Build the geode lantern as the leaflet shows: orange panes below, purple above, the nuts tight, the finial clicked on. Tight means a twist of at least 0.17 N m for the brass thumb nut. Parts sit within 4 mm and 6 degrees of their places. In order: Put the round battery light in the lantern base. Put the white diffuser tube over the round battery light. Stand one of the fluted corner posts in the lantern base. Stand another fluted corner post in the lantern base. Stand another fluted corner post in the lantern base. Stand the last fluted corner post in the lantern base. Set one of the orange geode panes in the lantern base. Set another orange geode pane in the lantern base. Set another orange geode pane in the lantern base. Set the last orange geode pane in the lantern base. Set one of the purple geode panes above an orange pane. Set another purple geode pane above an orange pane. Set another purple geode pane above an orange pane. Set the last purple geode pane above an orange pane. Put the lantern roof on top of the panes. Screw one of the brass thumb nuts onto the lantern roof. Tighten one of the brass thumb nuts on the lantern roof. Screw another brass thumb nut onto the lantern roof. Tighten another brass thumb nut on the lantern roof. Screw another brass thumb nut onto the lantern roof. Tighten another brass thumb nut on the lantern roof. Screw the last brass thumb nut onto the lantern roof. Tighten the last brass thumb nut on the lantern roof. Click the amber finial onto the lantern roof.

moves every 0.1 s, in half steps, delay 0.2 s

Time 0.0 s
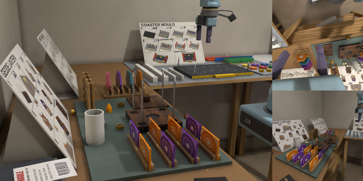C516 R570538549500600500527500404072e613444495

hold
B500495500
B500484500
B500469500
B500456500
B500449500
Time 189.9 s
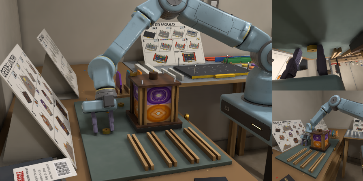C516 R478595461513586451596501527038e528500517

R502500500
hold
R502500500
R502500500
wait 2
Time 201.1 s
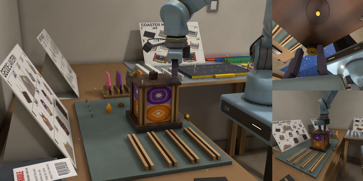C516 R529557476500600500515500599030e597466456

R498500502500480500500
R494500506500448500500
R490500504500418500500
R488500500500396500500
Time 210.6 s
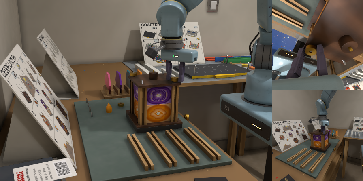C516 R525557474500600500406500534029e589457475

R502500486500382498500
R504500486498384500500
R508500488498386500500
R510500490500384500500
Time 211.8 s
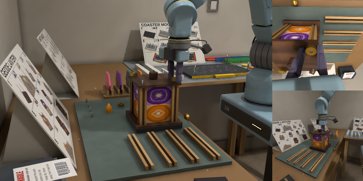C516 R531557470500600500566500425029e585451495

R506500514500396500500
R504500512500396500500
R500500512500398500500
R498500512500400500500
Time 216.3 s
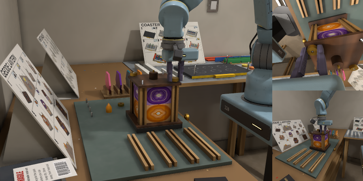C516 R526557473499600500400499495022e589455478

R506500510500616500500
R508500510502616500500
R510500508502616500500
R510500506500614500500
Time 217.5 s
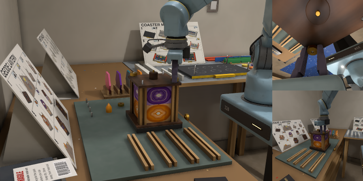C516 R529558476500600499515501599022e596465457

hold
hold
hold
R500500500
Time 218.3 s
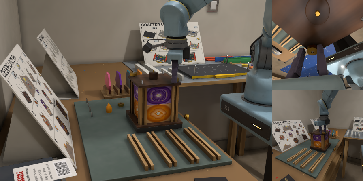C516 R529558476500600499515501599029e596465457

R492500504500424500500
R488500500500400500500
R486500496500388500500
R486498492500384500500
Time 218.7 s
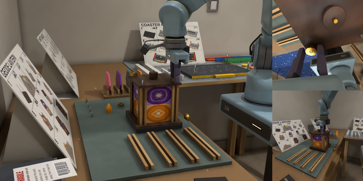C516 R527558476500600500463500593029e593461465

R490498490500384500500
R492500486498384500500
R496500486500386500500
R500500486500384500500
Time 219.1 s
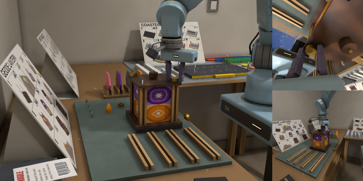C516 R525558474500600500405500530029e589456476

R502500486500384498500
R504500486500384498500
R508500486500384500500
R512498490500384500500
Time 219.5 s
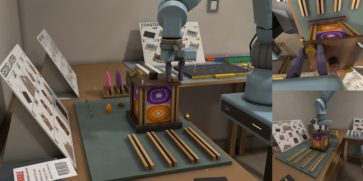C516 R525558471500600500417500445029e586454483

R512500494500384500500
R512500496500384500500
R514500498500384500500
R516500502500388500500
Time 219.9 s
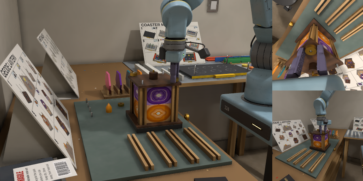C516 R528557469500600500491500400029e585452490

R514500504500388500500e502494522
R512500508500390500500e502496520
R510500508500392500500e500496522
R508500512500394500500e498496524
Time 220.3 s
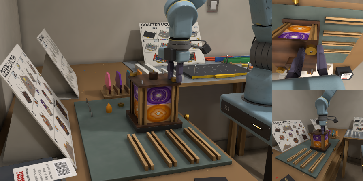C516 R531557470499600500569500428029e585451495

R506500512500394500500e496496524
R502500514500394498500e496498522
R500500514500396500500
R498500512498396500500
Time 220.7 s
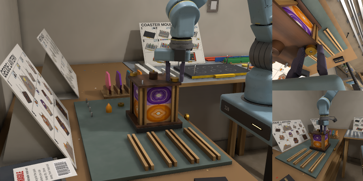C516 R532557473500600500600500501029e584450500

R494500512500396500500
R492500512500398500500
R492500508500398500500
R490500506500402500500
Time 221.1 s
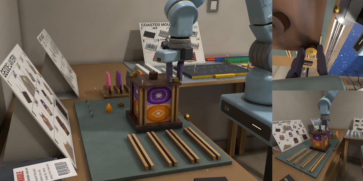C516 R531557476499600500570500571029e582450505

R488500500500420498500
R492500498500446498500
R496500498500474500500
R500500500
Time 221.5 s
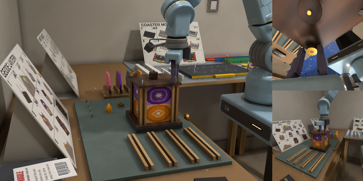C516 R529557476500600501517499598029e580451508

R500500500498500500500
hold
hold
R500500500500500500490
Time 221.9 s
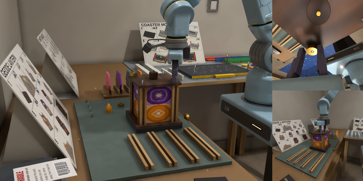C516 R529557476500600500514500599029e579451508

hold
hold
R500500500500500500494
hold
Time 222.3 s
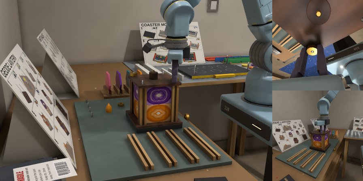C516 R529557476500600500514500599022e579451508

hold
R502500500500512500500
R504500500500540500500
R506500498502568500500
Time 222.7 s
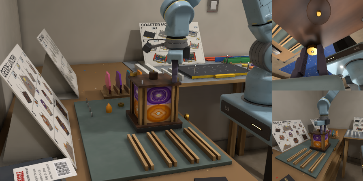C516 R529557476499600500518500598022e580451508

R508500496502588500500
R508500494500600500500
R506500492500602500500
R506500490500602500500
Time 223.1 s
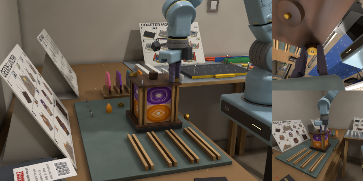C516 R530557475499600500572501569022e582451505

R502500490500602500500
R500500488500602500500
R498500488500604500500
R496500488500604500500
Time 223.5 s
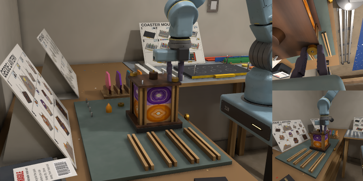C516 R531557473499600500600501498022e584451501

R494500490500606500500e504504470
R492500490500606500500
R490500492500608498500
R488500494500610498500
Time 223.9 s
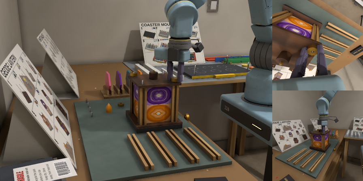C516 R530557471499600500568500426022e585451495

R488500496500612500500
R488500498500612500500
R488500502500614500500
R488500504500612500500
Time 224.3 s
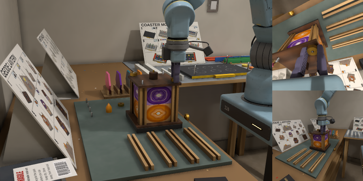C516 R528557470500600500489500401022e586452490

R488500506500612500500
R490500508502612500500
R492500510502614500500
R494500512500612500500e511510464
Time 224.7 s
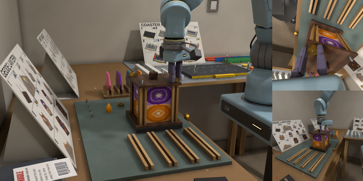C516 R526558471500600500418500443022e587454484

R498500512500612500500
R500500512500612500500
R502500512500612500500
R506500510502612500500
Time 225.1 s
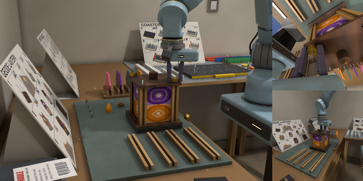C516 R526558474500600499403500525022e589456476

R508500510502612500500
R510500508500612500500
R508500506500598500500
R508500502500576500500
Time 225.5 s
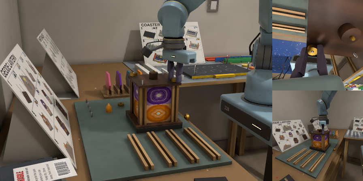C516 R527558475500600499456501590022e593460466

R504500502500548500500
R502500500500520500500
hold
hold
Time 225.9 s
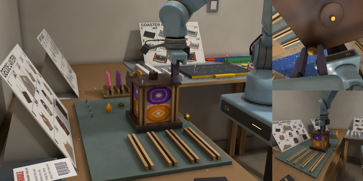C516 R528558476500600499494501600022e595463460

R500500500500498500514
R500500500500500500507
hold
hold
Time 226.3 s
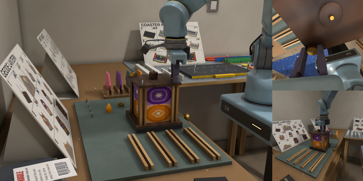C516 R528558476500600499494501600029e595463460

R500500500500494500500
R496500502500470500500
R492500504500444500500
R490500502500422500500
